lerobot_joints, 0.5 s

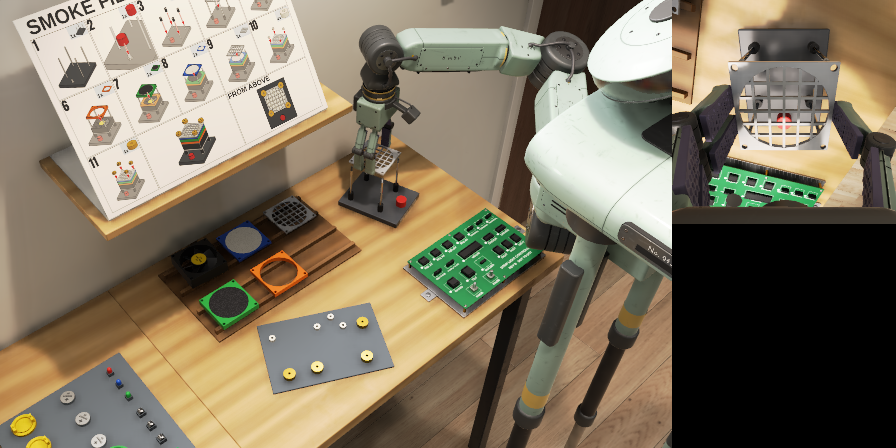R joints 51 101 -74 115 -72 100 -134, 640 59 133, 0 0 -100, 36 -93 0, 79. Torso joints 609. Base. Camera -254 884 1164, 54 -44 -71, -62 -78 1
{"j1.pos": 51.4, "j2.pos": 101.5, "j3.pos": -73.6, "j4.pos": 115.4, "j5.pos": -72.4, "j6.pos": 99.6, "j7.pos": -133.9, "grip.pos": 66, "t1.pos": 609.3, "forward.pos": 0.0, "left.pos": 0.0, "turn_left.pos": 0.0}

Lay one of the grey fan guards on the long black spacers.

{"j1.pos": 51.8, "j2.pos": 100.4, "j3.pos": -74.9, "j4.pos": 116.6, "j5.pos": -74.0, "j6.pos": 98.4, "j7.pos": -134.0, "grip.pos": 59, "t1.pos": 609.3, "forward.pos": -0.1, "left.pos": 0.0, "turn_left.pos": 0.0}
